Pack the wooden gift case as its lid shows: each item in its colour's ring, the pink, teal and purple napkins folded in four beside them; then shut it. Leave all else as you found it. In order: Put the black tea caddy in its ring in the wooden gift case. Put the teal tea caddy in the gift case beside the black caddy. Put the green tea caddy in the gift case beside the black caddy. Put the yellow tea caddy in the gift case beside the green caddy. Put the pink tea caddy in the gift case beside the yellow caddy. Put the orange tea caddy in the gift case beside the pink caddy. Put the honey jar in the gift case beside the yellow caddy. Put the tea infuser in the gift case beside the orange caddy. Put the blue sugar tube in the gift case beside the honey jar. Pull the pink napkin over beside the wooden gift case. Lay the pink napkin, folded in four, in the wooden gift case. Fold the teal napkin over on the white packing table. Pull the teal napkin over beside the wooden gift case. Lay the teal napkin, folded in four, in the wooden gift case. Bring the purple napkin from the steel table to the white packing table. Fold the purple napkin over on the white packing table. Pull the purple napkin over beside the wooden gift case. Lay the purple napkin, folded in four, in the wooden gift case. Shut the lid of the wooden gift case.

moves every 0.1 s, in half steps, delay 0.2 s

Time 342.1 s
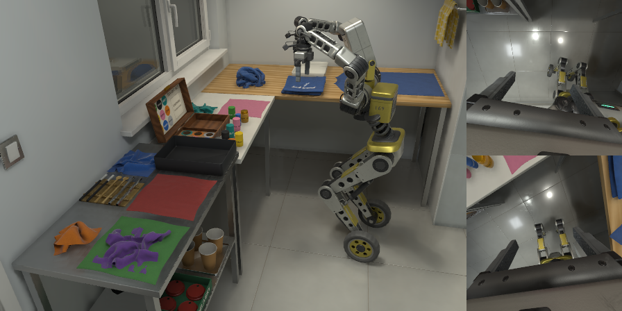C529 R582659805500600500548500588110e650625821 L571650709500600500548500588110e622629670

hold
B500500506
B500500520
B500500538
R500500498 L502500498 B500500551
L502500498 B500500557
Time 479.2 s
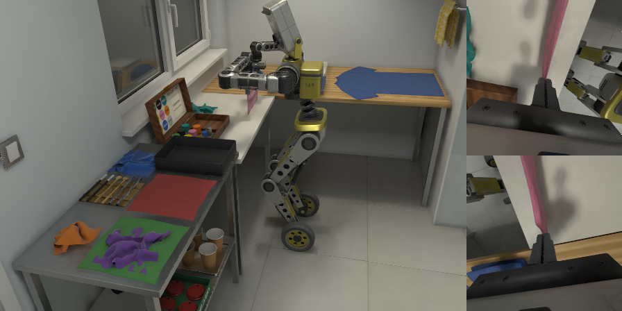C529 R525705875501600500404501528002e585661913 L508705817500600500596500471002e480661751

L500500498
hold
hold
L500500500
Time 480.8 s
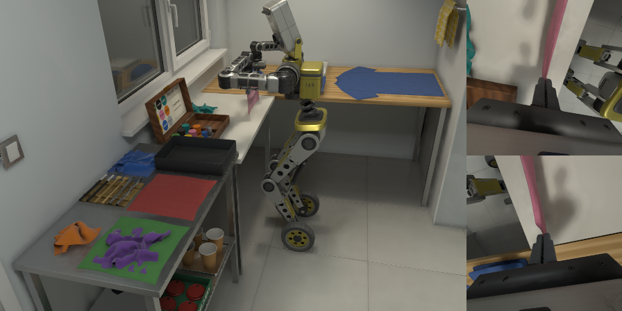C529 R525704872501600500404501529002e583661913 L508705814500600500596500472002e479661749

R490498463 L493496460
R490498461e461492498 L493496460
R490498461500498500500e458492497 L492496461500498500500
R490498465e462494496 L492496465
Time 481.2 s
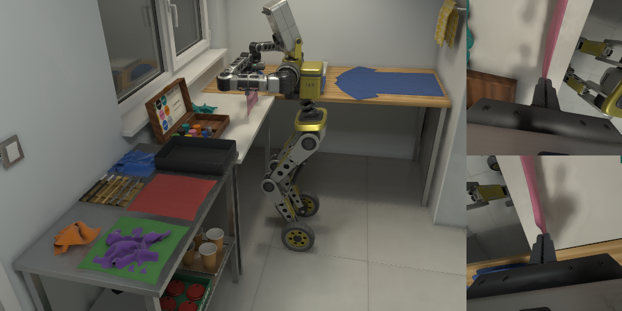C529 R523704864501600500404501528002e575660913 L507704806500600500596500473002e478661741

R492500471e468492495 L495496468
R493500479e474496495 L495496477
R495498485 L497498484
R493502495 L493504495500498498500
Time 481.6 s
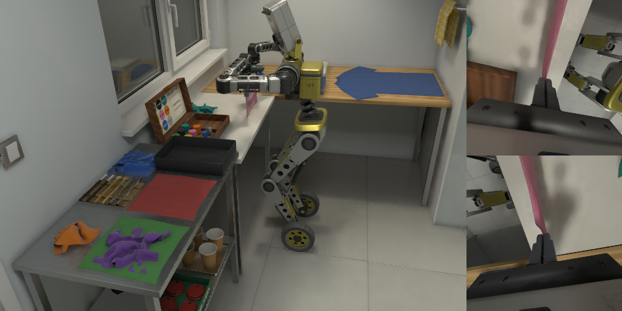C529 R521704858501600500404501527002e567659912 L505703799500600500596500474002e477661734

R486508503500498498500 L486508501
R477512507499498496500 L477512507499500496500
R471516508499500494500 L469516509497500495500
R467520509498500492500 L465518510496500493500
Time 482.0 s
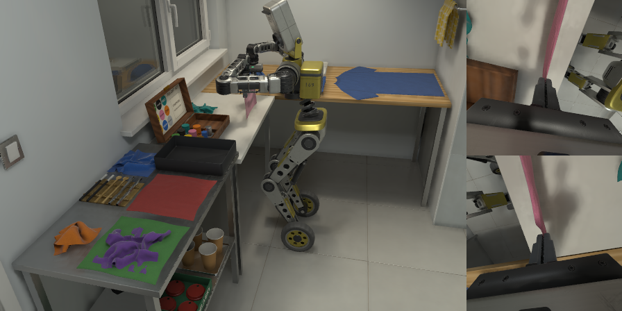C529 R518705858502600500403502526002e564659911 L502704799502600500597498474002e477662732

R465520510498500492500 L465520510498500492500
R465522510498500492500 L467522509498500492500
R467524509496500493500 L467524509498500492500
R466528512496500493500 L465528510498500492500
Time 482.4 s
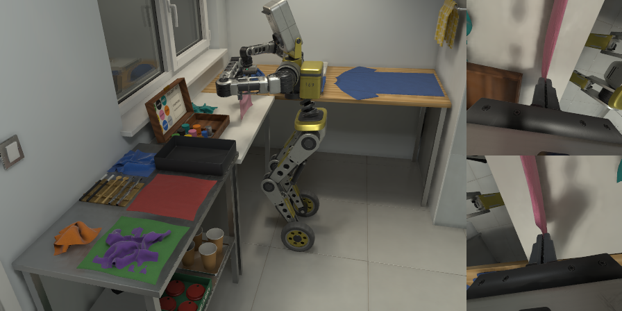C529 R510710860509600498404509526002e558661910 L495709801508600498596491475002e477665732

R464532512498500490500 L461530510498500490500
R461534510497500488500 L461532510497500488500
R461534510497500488500 L461536510497500488500
R460536513498500490500 L459536511496500491500
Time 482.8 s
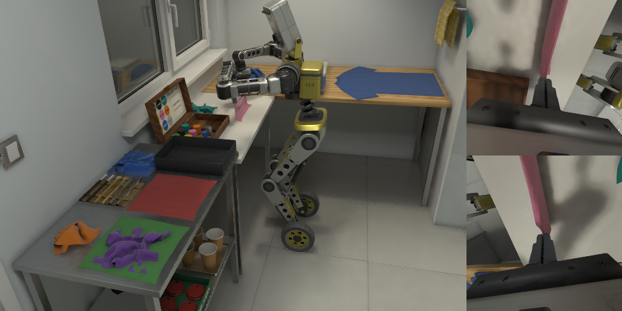C529 R502716862517598495405517526002e551664907 L486715803516599496595483475002e478670734

R460538513498500490500e463506481 L459536511496500491500
R461538510497500488500e460508478 L461536510497500488500
R463534510497500488500 L463536510497500488500
R465534510498500490500 L465534508498500490500
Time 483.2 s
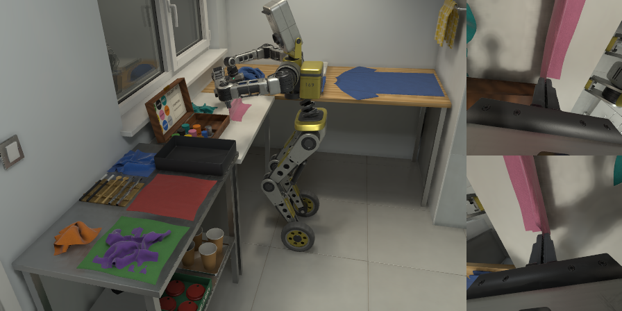C529 R493725864525596493407526525002e542667902 L478724806525597493593474475002e478674739

R467532509498500490500 L467532507498500490500
R471526508498500490500 L471528508498500490500
R475524507498500492500 L473524508496500493500
R477522507498500492500 L477520505497500495500
